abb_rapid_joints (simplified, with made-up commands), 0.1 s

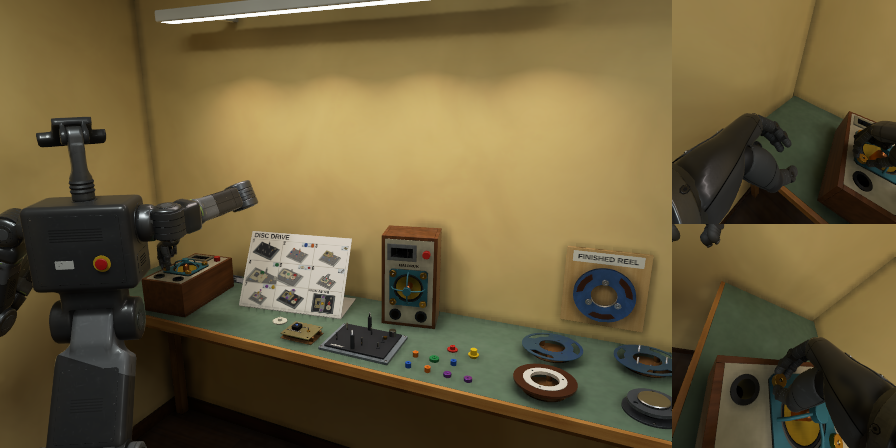R joints 95 38 -115 111 51 -43 60, 465 -81 155, 0 0 -100, 84 54 0, 14, tips 15 33 124, 24 61 126, 7 62 125, -10 41 56, -22 42 51. L joints 5 24 -10 138 25 -79 67, 404 131 221, 24 -66 -71, -94 -35 0, 29, tips 15 -25 124, 24 -68 125, 6 -69 126, -10 -40 66, -21 -39 60. Torso joints 368. Base. Camera -1505 -610 836, 96 -7 -26, -8 -100 -2
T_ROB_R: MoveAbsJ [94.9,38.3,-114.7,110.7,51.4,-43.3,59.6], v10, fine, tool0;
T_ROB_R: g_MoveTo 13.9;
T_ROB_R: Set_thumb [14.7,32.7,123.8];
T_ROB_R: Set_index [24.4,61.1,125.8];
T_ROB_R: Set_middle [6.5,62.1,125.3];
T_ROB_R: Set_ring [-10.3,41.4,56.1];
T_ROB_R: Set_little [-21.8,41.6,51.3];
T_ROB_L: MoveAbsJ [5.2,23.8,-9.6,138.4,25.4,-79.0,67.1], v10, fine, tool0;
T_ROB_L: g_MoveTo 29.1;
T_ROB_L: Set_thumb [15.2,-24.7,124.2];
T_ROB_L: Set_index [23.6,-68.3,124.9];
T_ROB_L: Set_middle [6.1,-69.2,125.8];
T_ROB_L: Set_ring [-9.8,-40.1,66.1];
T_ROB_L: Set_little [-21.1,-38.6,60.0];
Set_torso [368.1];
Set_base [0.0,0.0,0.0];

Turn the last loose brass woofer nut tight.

T_ROB_R: MoveAbsJ [91.3,34.0,-110.3,113.0,43.3,-63.8,86.2], v200, fine, tool0;
T_ROB_R: g_MoveTo 0.2;
T_ROB_R: Set_thumb [16.1,46.4,119.7];
T_ROB_R: Set_index [22.2,51.2,122.7];
T_ROB_R: Set_middle [6.2,53.9,121.8];
T_ROB_R: Set_ring [-10.2,43.3,55.4];
T_ROB_R: Set_little [-21.4,41.6,51.0];
T_ROB_L: MoveAbsJ [5.1,23.8,-9.6,138.3,25.4,-78.8,67.1], v10, fine, tool0;
T_ROB_L: g_MoveTo 29.2;
T_ROB_L: Set_thumb [15.2,-24.1,124.2];
T_ROB_L: Set_ring [-9.8,-40.2,65.5];
T_ROB_L: Set_little [-20.8,-38.6,60.0];
